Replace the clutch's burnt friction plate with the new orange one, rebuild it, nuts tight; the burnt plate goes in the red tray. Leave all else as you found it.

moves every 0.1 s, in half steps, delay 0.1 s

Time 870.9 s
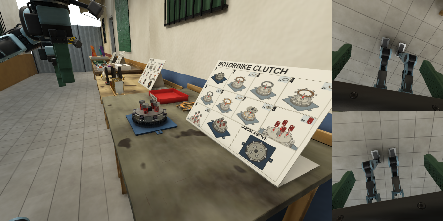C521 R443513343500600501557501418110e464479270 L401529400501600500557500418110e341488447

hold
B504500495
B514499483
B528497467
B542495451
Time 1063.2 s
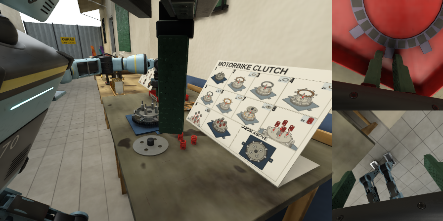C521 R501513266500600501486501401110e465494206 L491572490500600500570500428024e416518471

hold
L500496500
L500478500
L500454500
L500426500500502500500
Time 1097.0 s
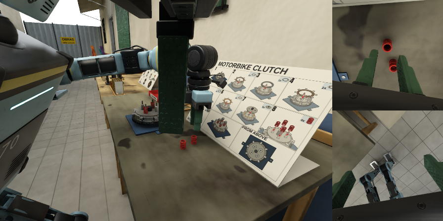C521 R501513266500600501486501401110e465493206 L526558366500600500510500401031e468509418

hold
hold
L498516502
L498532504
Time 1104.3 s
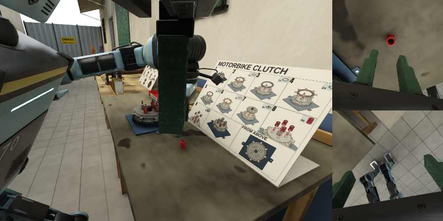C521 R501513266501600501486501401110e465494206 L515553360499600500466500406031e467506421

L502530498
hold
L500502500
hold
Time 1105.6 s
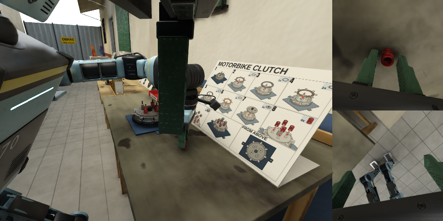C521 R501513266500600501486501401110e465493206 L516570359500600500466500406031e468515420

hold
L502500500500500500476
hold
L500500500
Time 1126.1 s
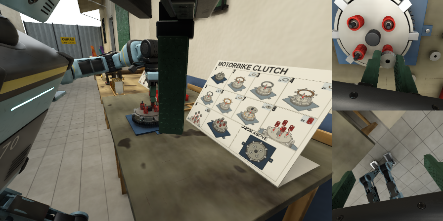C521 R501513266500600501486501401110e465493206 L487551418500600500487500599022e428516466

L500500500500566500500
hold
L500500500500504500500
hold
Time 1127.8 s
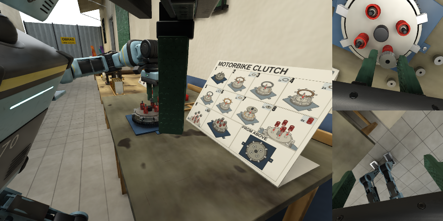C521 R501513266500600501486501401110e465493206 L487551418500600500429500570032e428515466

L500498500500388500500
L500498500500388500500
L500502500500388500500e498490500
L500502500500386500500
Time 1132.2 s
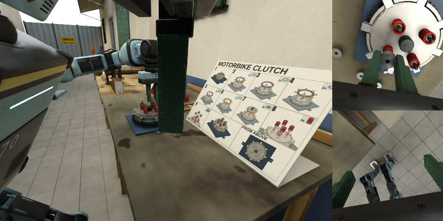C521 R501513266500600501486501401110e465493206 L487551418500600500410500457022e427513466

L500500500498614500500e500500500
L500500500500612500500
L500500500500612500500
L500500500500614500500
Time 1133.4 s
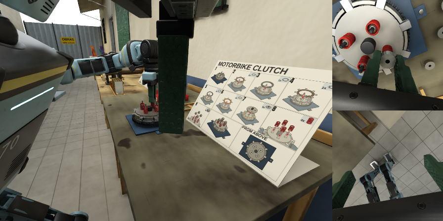C521 R501513266500600501486501401110e466494206 L487552418500600500526500596022e428517466

hold
L500500500500500500510
hold
hold
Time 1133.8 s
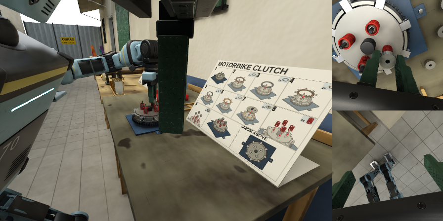C521 R501513266500600501486501401110e466494206 L487552418500600500527500596031e428516466

hold
L500500500500492500500
L500500500500454500500
L500500500500412500500
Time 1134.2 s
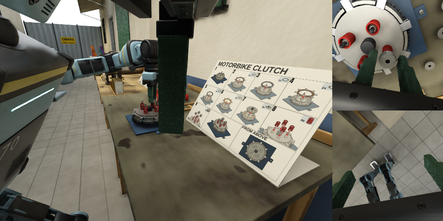C521 R501513266500600501486501401110e466494206 L487552418500600500521500598032e428516466

L500500500500392500500e498490500
L500500500500388500500
L500500500500386500500
L500502500500388500500
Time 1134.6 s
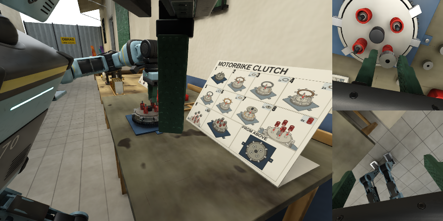C521 R501513266500600501486501401110e466494206 L487552418500600500445500583032e428515466

L500500500500388500500e502494498
L500500500500388500500
L500498500502386500500
L500500500502386502500e500490500
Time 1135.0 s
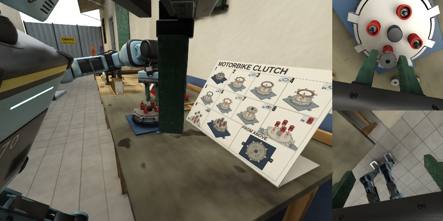C521 R501513266500600501486501401110e465494206 L487552418500600500401500515032e428514466

L500500500500388500500
L500500500500388500500
L500500500500388500500
L500500500500388500500e500494500
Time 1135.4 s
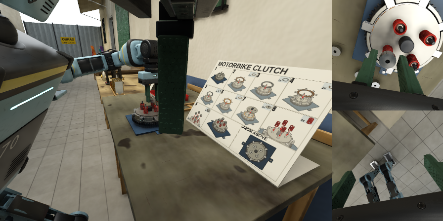C521 R501513266500600501486501401110e465494206 L487552418500600500423500437032e427513466

L500500500500388500500
L500500500500386500500
L500500500500388500500e498492500
L500500500502388500500
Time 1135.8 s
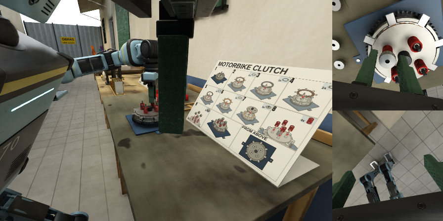C521 R501513266500600501486501401110e466494206 L487552418500600500496500400032e427513466

L500500500502388500500
L500500500500388500500e500494502
L500498500500388500500
L500500500500388500500
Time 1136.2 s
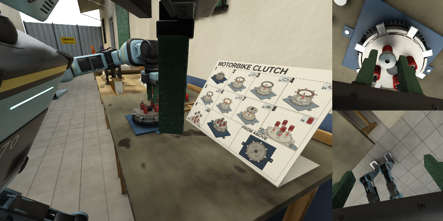C521 R501513266500600501486501401110e465494206 L487551418500600500571500430032e427511466

Re500502500 L498502500500388500500e498494500
L500500500500386500500
L500498500500386500500
L500500500500394500500e500492498
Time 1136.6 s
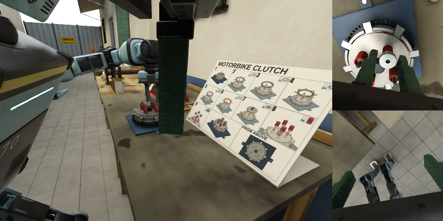C521 R501513266500600501486501401110e465494206 L487552418500600500600500506032e427510466

L500502500500434500500
L500500500500476500500
hold
L500500500500500500478
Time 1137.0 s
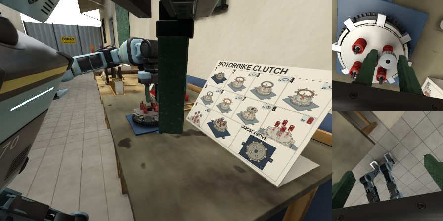C521 R501513266500600501486501401110e466494206 L487552418500600500590500545032e426509466

hold
hold
hold
L500500500500508500500
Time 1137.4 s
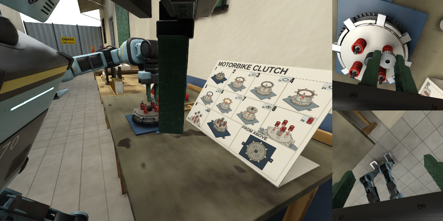C521 R501513266500600501486501401110e466494206 L487552418500600500589500545022e426509466

L500500500500548500500
L500500500500588500500
L500500500500608500500e500500500
L500500500500612500500
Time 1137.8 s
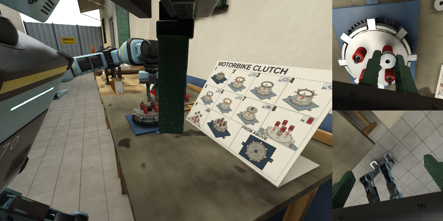C521 R501513266500600501486501401110e465494206 L487552418500600500600500503022e427510466

L500500500500614500500
L500500500498612500500
L500500500498612500500
L500500500498614500500e502502500
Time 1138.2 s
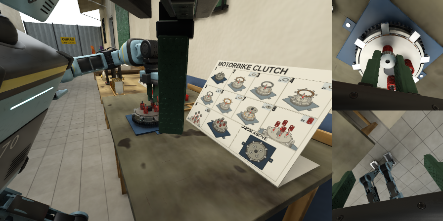C521 R501513266500600501486501401110e465494206 L487552418500600500569500427022e427511466

L500500500498614500500
L500500500498612500500
L500500500498612500500e498502502
L500500500498612500500
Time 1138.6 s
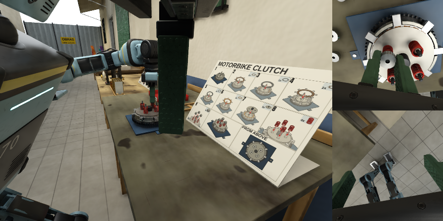C521 R501513266500600501486501401110e465494206 L487552418500600500492500400022e427512466

L500500500498614500500
L500500500498614500500
L500500500498612500500e500502500
L500500500498612500500
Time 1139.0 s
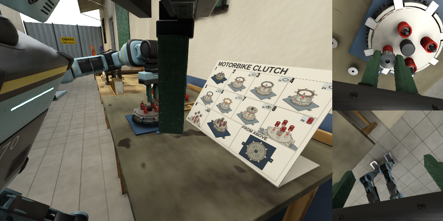C521 R501513266500600501486501401110e466494206 L487552418500600500420500440022e428514466

L500500500498612500500
L500500500500614500500e504504498
L500500500500612500500
L500500500500612500500
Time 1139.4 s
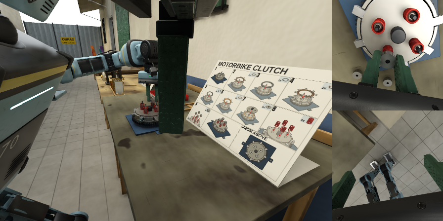C521 R501513266500600501486501401110e465494206 L487552418500600500402500519022e428514466

L500500500500612502500e502504500
L500500500500614502500
L500500500498614500500e500500500
L500500500498614500500
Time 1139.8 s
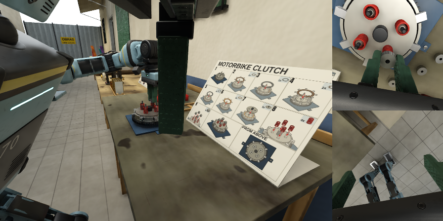C521 R501513266500600501486501401110e465494206 L487552418500600500448500585022e428515466

L500500500500612500500
L500500500500604500500
L500500500500566500500
L500500500500524500500
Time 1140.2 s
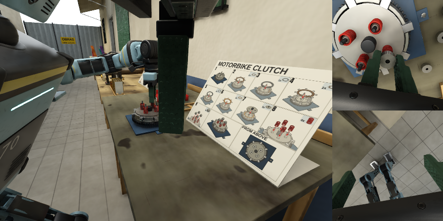C521 R501513266500600501486501401110e466494206 L487552418500600500523500597022e428516466

hold
hold
L500500500500500500510
hold
hold
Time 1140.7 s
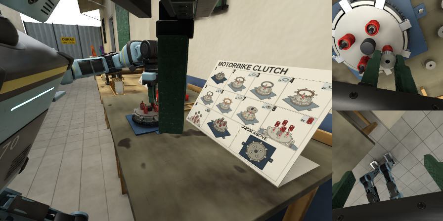C521 R501513266500600501486501401110e466494206 L487552418500600500527500596026e428517466

hold
L500500500500492500500e498490500
L500500500500454500500
L500500500500412500500
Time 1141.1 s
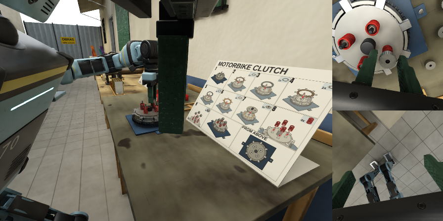C521 R501513266500600501486501401110e465494206 L487552418500600500525500597032e428516466

L500500500500392500500
L500498500500388500500e500496500
L500500500500388500500
L500500500500386500500e498490500
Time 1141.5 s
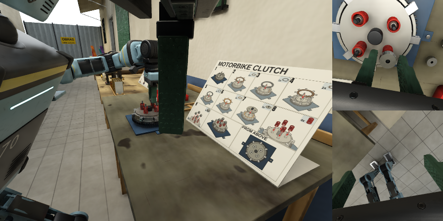C521 R501513266500600501486501401110e465494206 L487552418500600500455500589032e428515466

L500500500500386500500
L500500500500388500500
L498502500500388502500
L500500500502388502500e500492500
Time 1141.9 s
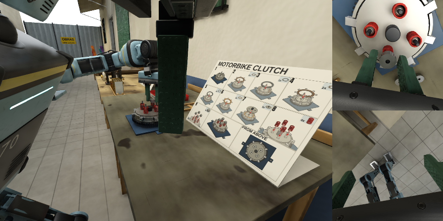C521 R501513266500600501486501401110e465494206 L487552418500600500403500525032e428514466

L500500500502388500500
L500498500500388500500
L500500500500388500500
L500500500500388500500e500492500
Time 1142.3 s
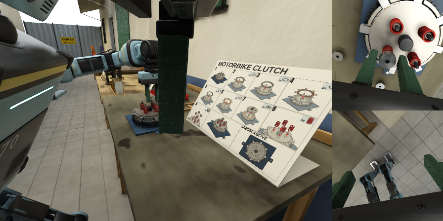C521 R501513266500600501486501401110e465494206 L487552418500600500416500445032e427513466

L500500500500386500500
L500500500500386500500
L500498500502388500500e500490500
L500500500502396500500
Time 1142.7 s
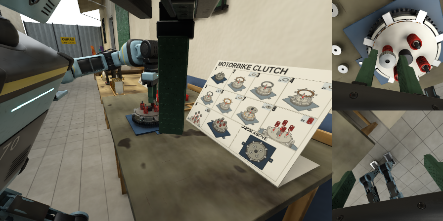C521 R501513266500600501486501401110e466494206 L487552418500600500485500401032e427513466

L500500500500434500500
L500502500498474500500
hold
L500500500500500500478
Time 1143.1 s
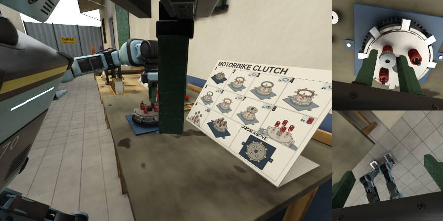C521 R501513266500600501486501401110e466494206 L487552418500600500535500406032e427512466

hold
hold
hold
L500500500500508500500
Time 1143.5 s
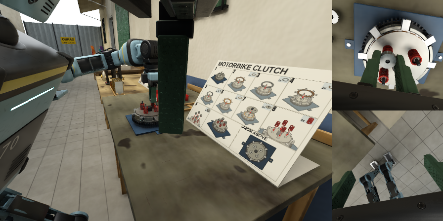C521 R501513266500600501486501401110e466494206 L487552418500600500535500406023e427512466

L500500500500548500500
L500500500500590500500
L500500500500608500500e498500502
L500500500500612500500
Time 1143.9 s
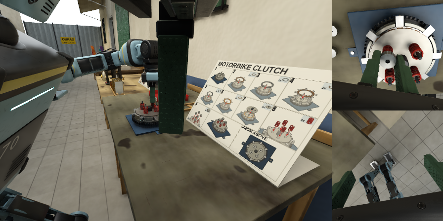C521 R501513266500600501486501401110e465494206 L487552418500600500502500400023e427513466

L500500500500612500500
L500500500500614500500
L500500500498614500500e500502500
L500500500498612500500
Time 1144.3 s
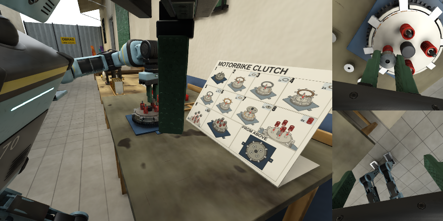C521 R501513266500600501486501401110e466494206 L487552418500600500427500431023e428514466

L500500500500612500500
L500500500500614500500e504502498
L500500500500614500500
L500500500500612500500
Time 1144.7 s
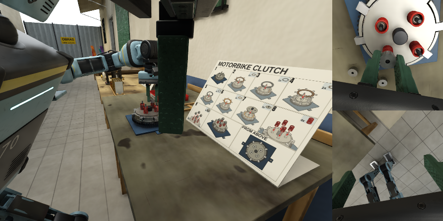C521 R501513266500600501486501401110e465494206 L487552418500600500400500508023e428514466

L500500500500612500500
L500500500500612500500e504500498
L500500500500614500500
L500500500500606500500
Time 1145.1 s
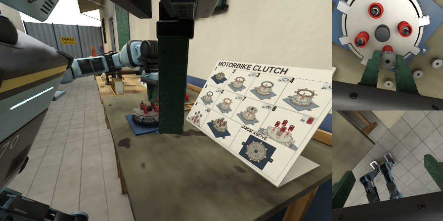C521 R501513266500600501486501401110e465494206 L487552418500600500439500579023e428515466

L500500500500568500500
hold
hold
hold
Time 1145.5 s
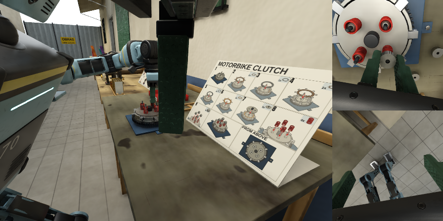C521 R501513266500600501486501401110e466494206 L487552418500600500485500599023e428516466

L500500500500500500511
hold
hold
hold
